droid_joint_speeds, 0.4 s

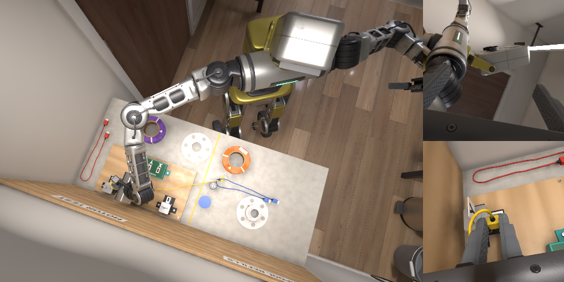R joints 90 81 -119 76 -127 88 126, 282 -700 99, -39 -66 -64, -86 51 0, 16. L joints 136 118 -118 105 2 102 -140, 213 363 413, -11 -97 23, 32 19 93, 110. Torso joints 473. Base. Camera 423 -321 1187, -20 4 -98, 21 98 -1

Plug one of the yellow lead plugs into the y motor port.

[-0.12, 0.00, -0.03, -0.16, 0.02, -0.20, -0.03, 1.00, 0.00, 0.00, 0.00, 0.00, 0.00, 0.00, 0.00, 0.00, 0.000, 0.000, 0.000, 0.000]
